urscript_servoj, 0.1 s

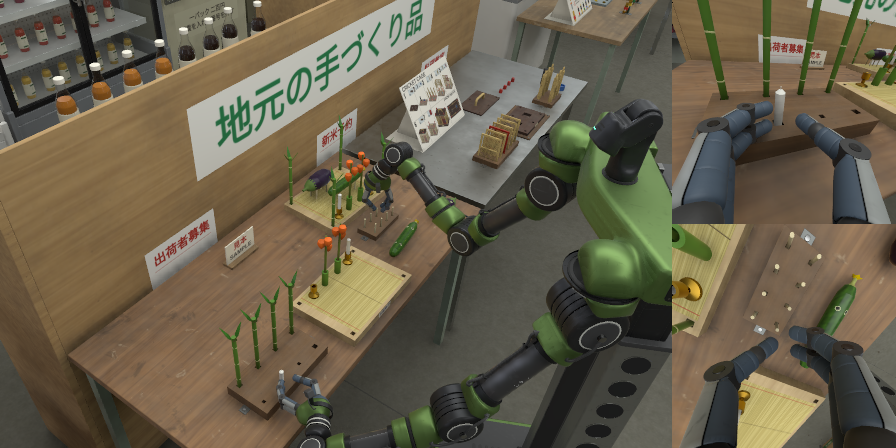R joints 39 28 93 22 -94 137, 539 -553 132, -9 -9 -99, -98 -16 11, 12, tips 0 -15 145, 12 14 146, -12 14 146. L joints 16 28 46 81 -99 -12, 695 160 61, 70 -70 -13, -71 -71 1, 25, tips 0 22 146, 12 -20 147, -12 -20 147. Torso joints 593. Base. Camera 465 1050 1372, 10 -76 -64, -99 -16 3
servoj([0.6725, 0.4816, 1.6247, 0.3903, -1.6356, 2.3967]) # right
rq_move(231) # right
set_thumb([0.000, -0.015, 0.145]) # right
set_index([0.012, 0.014, 0.146]) # right
set_middle([-0.012, 0.014, 0.146]) # right
servoj([0.2806, 0.4860, 0.8048, 1.4212, -1.7354, -0.2166]) # left
rq_move(205) # left
set_thumb([0.000, 0.022, 0.146]) # left
set_index([0.012, -0.020, 0.147]) # left
set_middle([-0.012, -0.020, 0.147]) # left
set_torso([0.593])
set_base([0.000, 0.000, 0.0000])

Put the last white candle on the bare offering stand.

servoj([0.6730, 0.4815, 1.6252, 0.3908, -1.6367, 2.3968]) # right
set_index([0.012, 0.015, 0.147]) # right
set_middle([-0.012, 0.015, 0.147]) # right
servoj([0.2467, 0.5664, 0.6719, 1.4179, -1.6923, -0.2607]) # left
rq_move(204) # left
set_thumb([0.000, 0.022, 0.145]) # left
set_index([0.012, -0.021, 0.147]) # left
set_base([0.000, 0.000, 0.0005])
